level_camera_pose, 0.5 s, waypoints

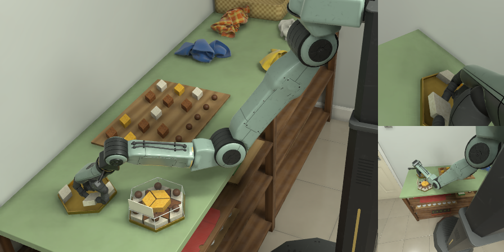R -410 1184 1274, 0 100 0, -87 0 50, 17, tips 22 31 129, 23 80 130, 8 54 76, -13 52 67. Base. Camera 1996, -5 58 81, 100 8 0
R397796568500600500413500550017t500500500i500500500m500500500r500500500 B500500500

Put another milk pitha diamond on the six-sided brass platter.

R398801568500600500413500550001t501505499i501496499m500499501
